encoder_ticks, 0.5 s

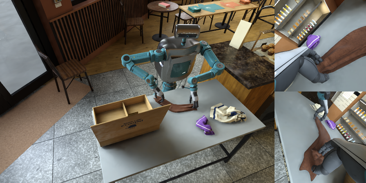R joints 102 103 -114 139 60 -37 16, 367 -329 18, 0 1 -100, 87 49 0, 48, tips 15 17 124, 21 78 125, 4 80 125. L joints 92 2 -96 90 41 -83 91, 533 -72 18, 0 0 -100, -100 6 0, 48, tips 15 -17 124, 21 -78 126, 4 -81 125. Torso joints 196. Base. Camera 1301 -846 1162, -68 22 -70, 32 95 -2
3204,3215,751,3631,2734,1628,2234,48,15,17,124,21,78,125,4,80,125,3094,2075,953,3077,2518,1109,3079,48,15,-17,124,21,-78,126,4,-81,125,196,0,0,2048

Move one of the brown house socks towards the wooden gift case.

3201,3219,751,3631,2736,1630,2228,43,15,16,124,21,75,125,4,75,125,3094,2074,953,3076,2519,1109,3078,43,15,-17,124,22,-75,126,4,-76,125,196,0,0,2048
